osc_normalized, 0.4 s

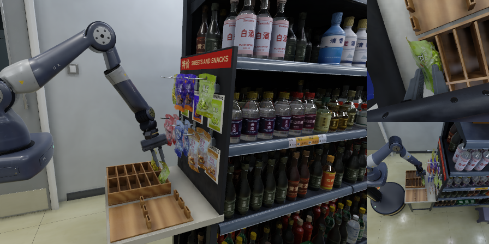R 585 19 831, 24 -28 -93, -97 -1 -25, 18. Camera 370 -758 1203, 37 90 -22, 93 -37 3

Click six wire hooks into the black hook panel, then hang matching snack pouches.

[0.001, 0.002, -0.002, 0.000, 0.000, 0.000, 0.84]
